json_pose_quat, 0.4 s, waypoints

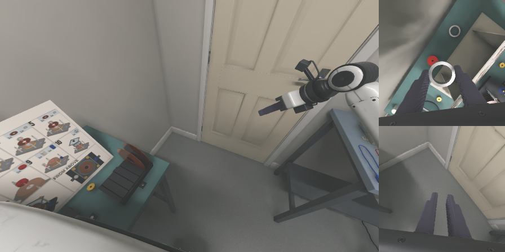R 644 -184 1028, 46 34 -82, 60 -80 0, 18. L 157 701 1174, 5 4 -100, 54 -84 -1, 50. Base. Head 15 45. Camera 152 20 1368, 68 18 -71, 25 -97 0
{"right": {"position": [0.644, -0.184, 1.028], "rotation": [0.094, -0.906, -0.300, -0.285], "gripper": 0.018}, "left": {"position": [0.157, 0.701, 1.174], "rotation": [0.011, -0.960, -0.280, -0.029], "gripper": 0.050}, "base": [0.000, 0.000, 0.000], "head": [0.254, 0.784]}

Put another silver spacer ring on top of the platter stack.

{"right": {"position": [0.642, -0.182, 1.030], "rotation": [0.093, -0.905, -0.300, -0.287]}, "left": {"position": [0.152, 0.702, 1.175], "rotation": [0.011, -0.959, -0.280, -0.033], "gripper": 0.041}, "base": [-0.065, -0.005, 0.146]}
